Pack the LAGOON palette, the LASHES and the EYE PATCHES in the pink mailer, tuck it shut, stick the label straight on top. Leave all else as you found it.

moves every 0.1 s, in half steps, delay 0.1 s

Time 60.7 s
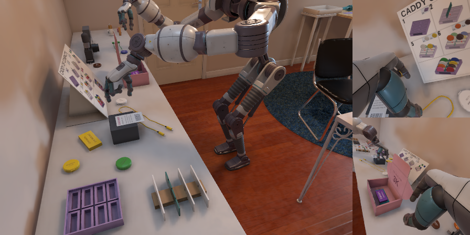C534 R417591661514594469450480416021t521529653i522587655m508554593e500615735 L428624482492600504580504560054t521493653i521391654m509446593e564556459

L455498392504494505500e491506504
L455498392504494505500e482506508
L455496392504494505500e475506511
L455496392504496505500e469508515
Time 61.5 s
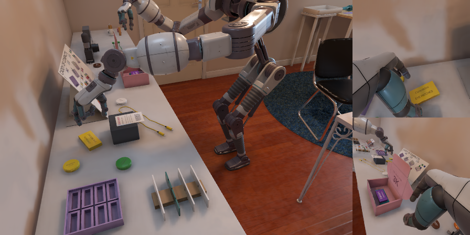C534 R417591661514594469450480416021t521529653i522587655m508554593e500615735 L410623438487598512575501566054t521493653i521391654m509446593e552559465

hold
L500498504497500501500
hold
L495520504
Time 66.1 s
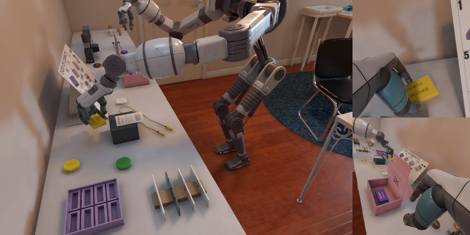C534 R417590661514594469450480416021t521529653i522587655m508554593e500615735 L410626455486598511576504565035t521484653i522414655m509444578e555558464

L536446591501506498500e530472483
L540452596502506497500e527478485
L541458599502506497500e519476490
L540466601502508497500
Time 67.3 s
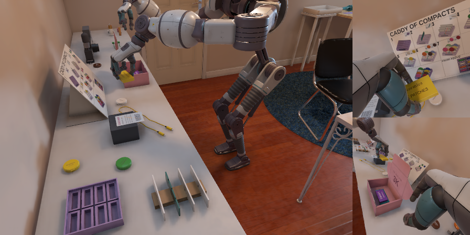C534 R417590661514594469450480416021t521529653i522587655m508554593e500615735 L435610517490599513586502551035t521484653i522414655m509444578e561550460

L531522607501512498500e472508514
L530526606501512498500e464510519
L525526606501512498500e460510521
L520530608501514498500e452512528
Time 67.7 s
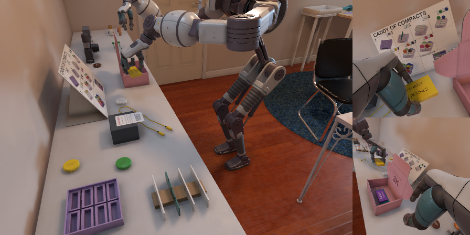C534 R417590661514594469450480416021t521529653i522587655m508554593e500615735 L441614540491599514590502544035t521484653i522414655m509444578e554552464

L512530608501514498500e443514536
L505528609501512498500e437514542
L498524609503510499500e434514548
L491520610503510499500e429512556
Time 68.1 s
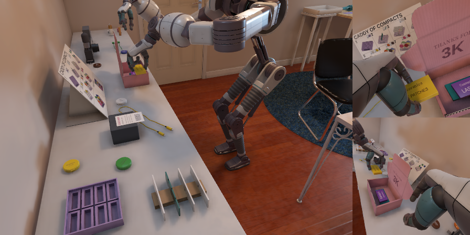C534 R417591661514594469450480416021t521529653i522587655m508554593e499615735 L443620562493599515594501535035t521484653i522414655m509444578e541555472

L484516610501508498500e425512563
L476508611501506498500e423508571
L468500609502504501500e427506576
L463492606502504501500e430500580
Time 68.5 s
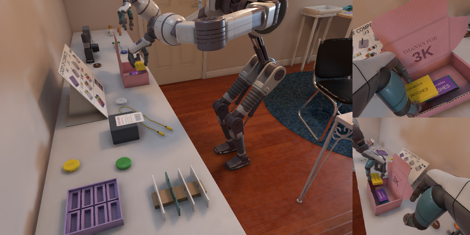C534 R417591661514594469450480416021t521529653i522587655m508554593e499615735 L439623585495599516595499530035t521484653i522414655m509444578e525557487

L468488581
L485494540
Lt500485498
hold
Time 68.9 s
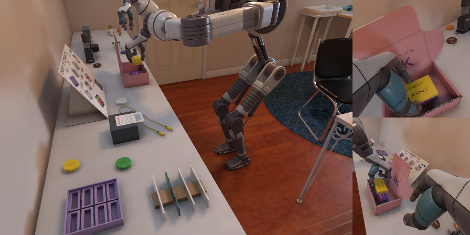C534 R417591661514594469450480416021t521529653i522587655m508554593e499615735 L434621599496599517596499529035t521484653i522414655m509444578e518556495

L501500498
hold
hold
hold
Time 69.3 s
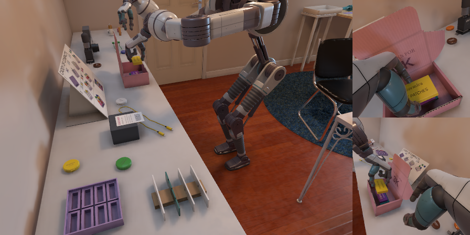C534 R417591661514594469450480416021t521529653i522587655m508554593e500615735 L434621599495598517596500529035t520484653i522414655m509444578e518557495

L498500499
hold
hold
hold
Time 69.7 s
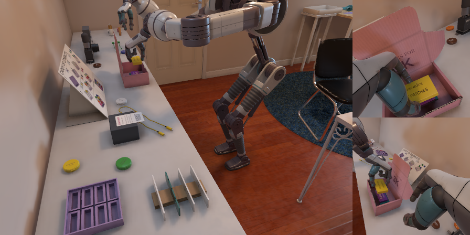C534 R417591661514594469450480416021t521529653i522587655m508554593e500615735 L433621599495598517596500529035t520484653i522414655m509444578e518557495

L495526497
L490554494
L487568490e499536506
L486562492499498502500e497526505
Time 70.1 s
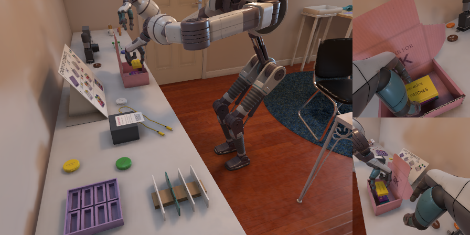C534 R417591661514594469450480416021t521529653i522587655m508554593e500615735 L432629598496598517596499529035t520484653i522414655m509444578e518560495

L489554496
L492550498500500500500
L494532499
L499524497
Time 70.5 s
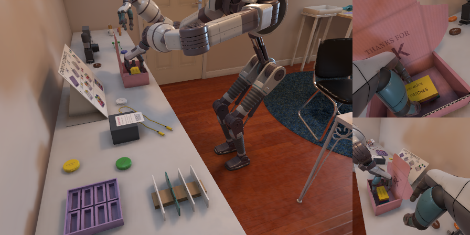C534 R417590661514594469450480416021t521529653i522587655m508554593e499615735 L430640597495598517596500529035t520484653i522414655m509444578e517567497

hold
hold
L500504500
hold
Lt501488499i502510498
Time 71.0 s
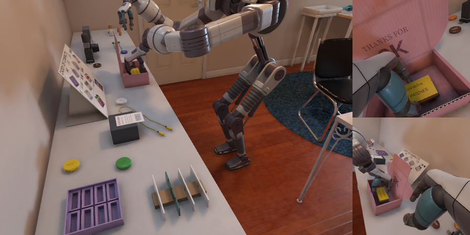C534 R417590661514594469450480416021t521529653i522587655m508554593e499615735 L430641597495598517596500529035t520485653i523414655m509444578e517568497

Lt500496500i500504499
Lt500501500i500499500
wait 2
Lt500501500i500499500
Lt500503500i499497500
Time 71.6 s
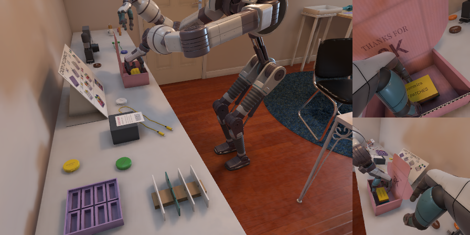C534 R417591661514594469450480416021t521529653i522587655m508554593e499615735 L430641597495598517596500529038t520487653i522412655m509444578e517568497

Lt501506500i499491500m500501504
Li499488500m500502509
Lt501501500m500502509
Lt500498500m500501508
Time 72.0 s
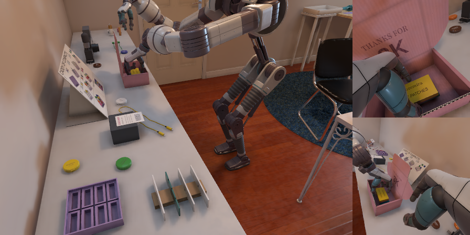C534 R417591661514594469450480416021t521529653i522587655m508554593e499615735 L430641597495598517596500529048t521492653i521400655m509446586e517568497

L500500500m500500506
Lt500498500
Lt500497500
Lt500497500
Lt500497500
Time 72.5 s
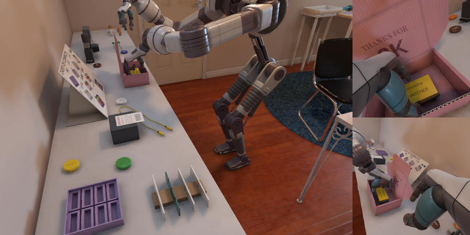C534 R417591661514594469450480416021t521529653i522587655m508554593e499615735 L430641597495598517596500529044t521487653i521399655m509446592e517568497

L500496500t500497500
L500476500e498478499
L503450499
L515428502
L533420503e509456484
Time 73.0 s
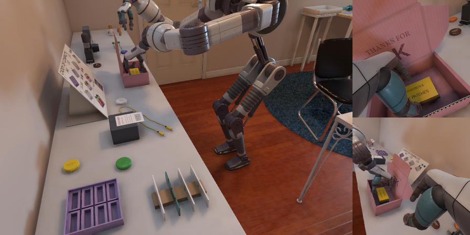C534 R417591661514594469450480416021t521529653i522587655m508554593e499615735 L430635597495598517595500530042t521485653i521399655m509446592e518563495

L546416503e513450482
L554424503e514456480
L538454501e510474487
L513484501
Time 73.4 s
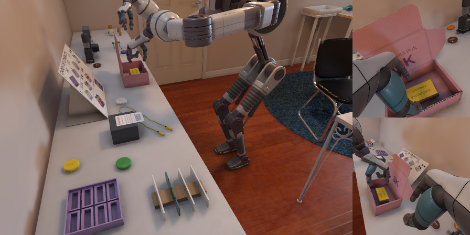C534 R417591661514594469450480416021t521529653i522587655m508554593e499615735 L440618598494598517596501530042t521485653i521399655m509446592e520555492

hold
hold
hold
hold
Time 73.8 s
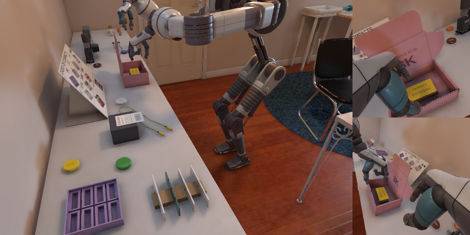C534 R417591661514594469450480416021t521529653i522587655m508554593e499615735 L440618598495598517596500530042t521485653i521399655m509446592e520554492

L503498499
L504498498
hold
hold
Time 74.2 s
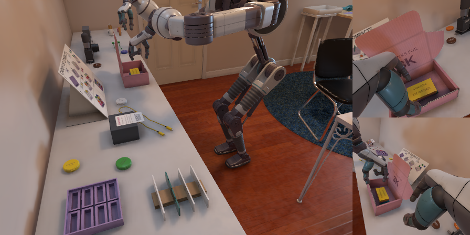C534 R417591661514594469450480416021t521529653i522587655m508554593e499615735 L441617597495598517596500530042t521485653i521399655m509446592e521554491

hold
B498498500
B493493499
B486485499
B480478498
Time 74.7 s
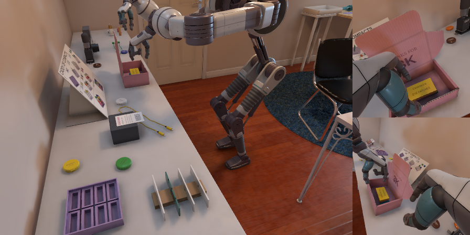C534 R418591662514594470450480416021t521529653i522587655m508554593e501615739 L441618599495598517596500529042t521485653i521399655m509446592e522554495

B474472497
B470468496
B468466497
B470467497
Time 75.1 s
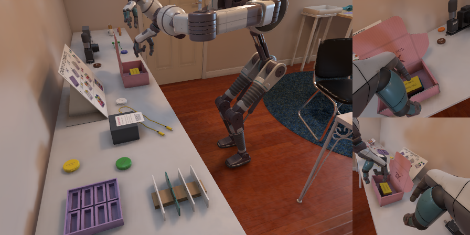C534 R425591680514594469449480416021t521529653i522587655m508554593e510615755 L448617616495598517596500528042t521485653i521399655m509446592e528554512

B472470497
B477475497
B483482498
B490489499
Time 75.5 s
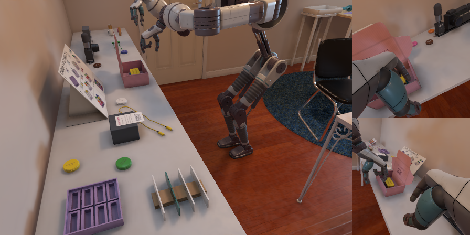C534 R433590697513594469448480417021t521529653i522587655m508554593e517615770 L455617633495599516596500528042t521485653i521399655m509446592e533554526

hold
hold
hold
hold
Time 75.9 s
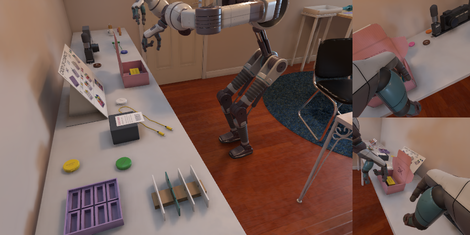C534 R434591698513594469448480417021t521529653i522587655m508554593e518615771 L456618634495598517596500528042t521485653i521399655m509446592e534554527

hold
L501498503
hold
hold
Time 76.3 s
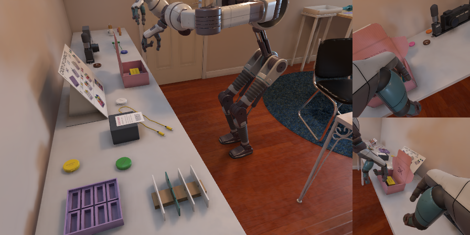C534 R434590699513594469448480417021t521529653i522587655m508554593e518615771 L456617635495598517596500528042t521485653i521399655m509446592e534554527

hold
Lt500502500i501497500m500500503
Lt500509501i503488501m499496521
Lt500520501i505483501m497472549
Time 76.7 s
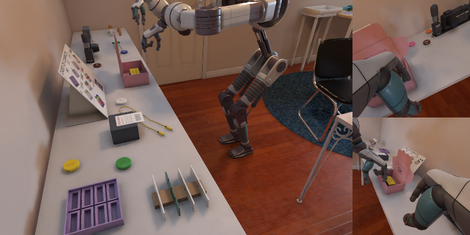C534 R434591699514594469448480417021t521529653i522587655m508554593e518615771 L456617634495598517596500528044t521486653i522397655m509446595e534554527

Lt500523499i507477498m497446553
Lt500518498i506484498m499437536
Li503490498m500453512
Li501497499m500475501
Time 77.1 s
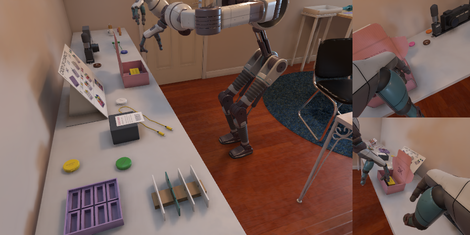C534 R434591699514594469448480417021t521529653i522587655m508554593e518615771 L456617634495598517596500528113t521512652i529372654m506386655e534554527

hold
hold
Ri500501500
Rt500493501i500510502m500500507
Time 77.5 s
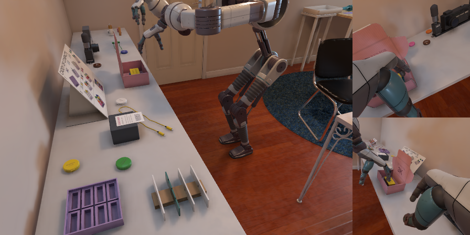C534 R434591699513594469448480417022t521529653i523587655m508554593e518615771 L456617634495598517596500528119t521513652i530370653m506370654e534554527

Rt500482502i502523502m498512536
Rt500468500i505532500m497546556
Rt501467498i506531497m498572548
Rt501477497i505519497m500561522
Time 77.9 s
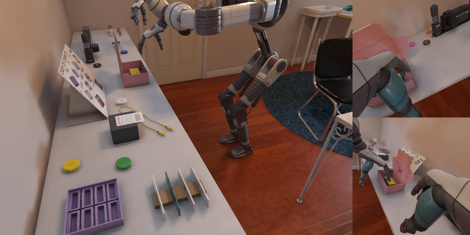C534 R434591699514594469448480417092t521498654i527622656m505598652e518615771 L456617634495598517596500528119t521513652i530370653m506370654e534554527

Rt500489497m501527504
Rm500510499
hold
hold
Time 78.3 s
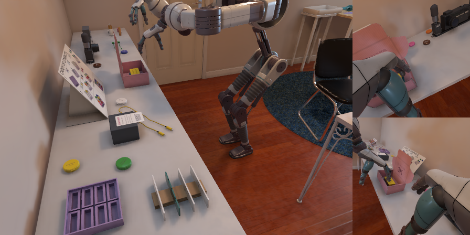C534 R434591699514594469448480417119t521487652i529628654m506629655e518615771 L456617634495598517596500528119t521513652i530370653m506370654e534554527

Rt500499500
hold
R496500482500492504500t500510502i500497501m500496500 L498492483498510503500t500492501i500508501m500504500
R490498448502476513500t500514502i500493501m500493500 L493478452494528506500t500488501i500511501m500507500
R484496422504464518500t500515501i500491500m500490500 L489468425492542509500t500487501i500512501m500510500e562476431
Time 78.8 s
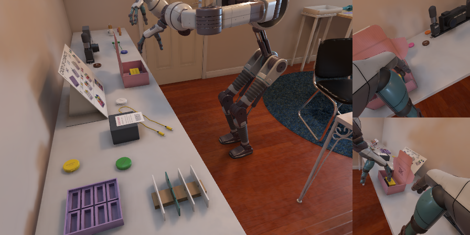C534 R433591695512595470455478413109t521495653i529624655m506626655e515615768 L455616631495599515598502519109t521506653i530378654m506374654e537553523

R481494411503460520500t500511500i500491499m500490500 L488464415492548509500t500489500i500510500m500510500e571472427
R483496412503460520500t500510500i500492499m500490500 L490464416492548509500t500489500i500510500m500510500e573474431
R483496417503460520500t500510500i500491500m500490500 L487462421491548511500t500489500i500510500m500510500
R484498419503460520500t500511500i501490500m500489500 L489464422491548511500t500489500i500511500m500511500
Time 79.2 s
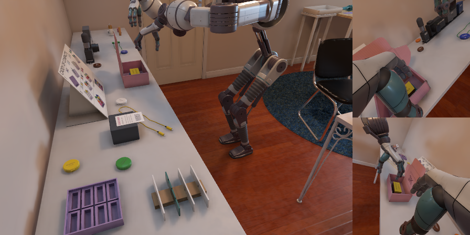C534 R429590676506596475486476404082t521509654i529611655m506613654e504612754 L453608613492599510598509484081t521491653i530392654m506387654e552547510

R482496418503460520500t500509500i501490500m500489500 L490466421492548509500t500490500i500511500m500511500
R483496417503460520500t500502500i500490500m500489500 L489464418492546509500t500497500i500505500m500511500
R484496415503460520500t500501500i500495500m500495500 L487464417492546509500t500498500i500504500m500505500
R483496417503460520500t500501500i500496500m500495500e459458451 L488462420492548509500t500502500i501500500m500501500e544492472
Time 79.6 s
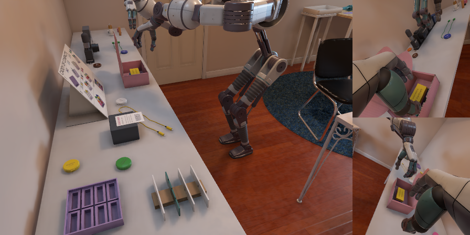C534 R426589659500597477518477404063t521516654i530599655m506600655e495607739 L451601597488599506586514452062t521484653i530401655m506400654e564545501

R480496417503462520500t500502500e459452454 L488462420494548510500t500497500i500503500m500500499e536502477
R474498423502462522500t500501500i500498500m500499500e463456440 L488462420492548509500t500499500i500501500m500502500e529514482
R468500422502460522500t500506499i500495499m500498499e464454429 L488464420492548509500m500501500e519522488
R457504425503460520500t500500499i500499500m500499500e464436438 L485466420491548511500t500494500i500504500m500502500
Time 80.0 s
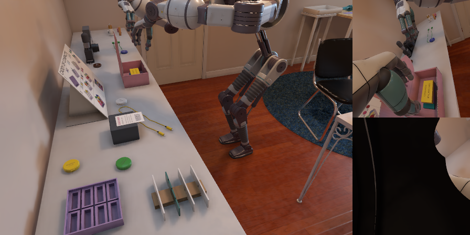C534 R421588642492597477548483414058t521519653i530596654m506598654e487597727 L448593580482598505563516424060t521483653i530403655m506401654e570547498

R451508429503462520500t499500500i500501500e464430434 L485472425491546508500t500499500i500499500m500501500
R445508435502462522500t500498500 L479476435491546508500i500499500m500501500
R445510435502462522500 L471484449491548508500
R452518438503462520500 L459494463491548508500
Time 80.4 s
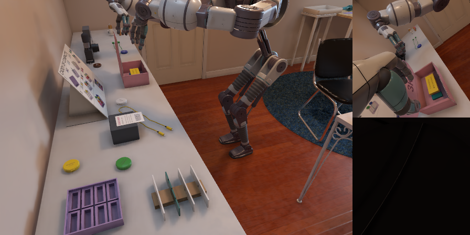C534 R410590627485596474573493432058t521518653i530597654m506597655e480583710 L444588566477597506533514407058t521481653i530403655m506402654e567551499

R464530445503466520500 L449500476488548509500
R479530465503474515500 L445506483488546509500
R490516485 L442508488488546509500e422496561
R498500499 L445508492488546509500
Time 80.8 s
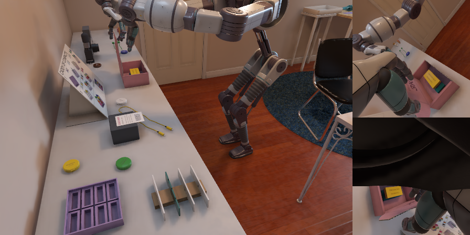C534 R405595618481594472585501447058t521518653i530597654m506597655e479576698 L433589561472596508499508400058t521481653i530403655m506402654e552554509

R501500503501502503500 L449510497488546509500
R501500503 L455518502489544507500
R500502500500500500500 L462526511489540507500
L472526514492530507500
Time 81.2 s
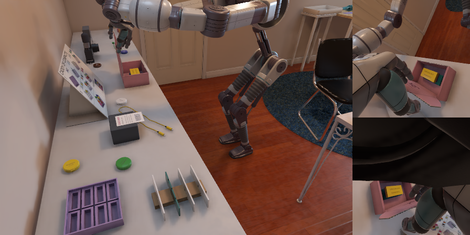C534 R405595619480594473584502446058t521518653i530597654m506597655e479577699 L424592561469594512467501406058t521481653i530403655m506402654e537554524

hold
hold
L503498499
L502500501498500499500
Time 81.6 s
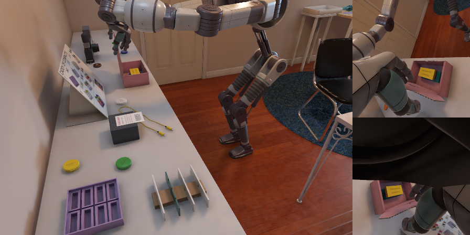C534 R405595619480594472584502446058t521518653i530597654m506597655e479577699 L422594562468594512461499408058t521481653i530403655m506402654e534554527

hold
hold
hold
R499516497t500501500 L498516499m500501500e503502499
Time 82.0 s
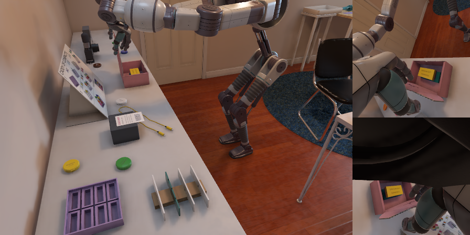C534 R405595619481594472584502446058t521518653i530597654m506597655e479577699 L422594563468594512461498408058t521481653i530403655m506402654e534554527

R499534497500502500500 L498534499500498500500e504510498
R498546496500504500500 L496546500500496500500
R495542497499504502500t500502500i500499500m500499500 L496544500499496502500t500498500i500501500m500501500
R499542497499508502500t500503500i500498500 L499542502501492503500t500497500i500502500
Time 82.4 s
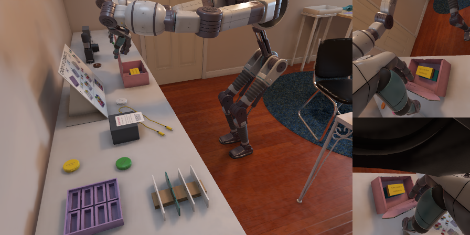C534 R404603618480594473583502445057t521519653i530597654m506597655e480581700 L421602563468594511463498407057t521481653i530403655m506403654e534557527

R501536498499514502500t500501500i500499500m500499500 L503534502501486503500t501492500i500505500m500502500
R504520500498520503500 L504518505501480503500t500498500i500502500m500502500
R507506499498524503500t500507500i500496500m500497500 L506506506500478504500t500496500i500503500m500502500
R509500500498524503500t500501500i500499500m500499500 L507498504500476504500t499502500i500499500e532498463
